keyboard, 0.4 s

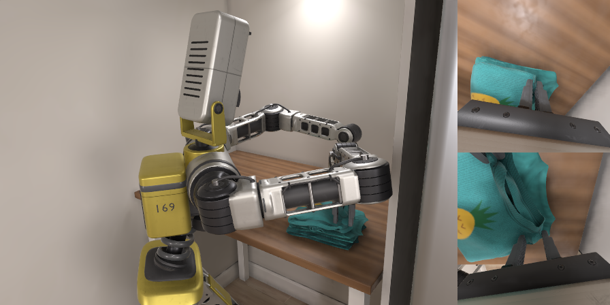R 304 547 970, 1 100 2, 87 0 -49, 33. L 351 531 1096, 0 100 0, 88 0 -48, 7. Base. Camera 1424, -2 31 95, 100 6 0

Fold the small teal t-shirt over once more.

R> a5 w2 x7
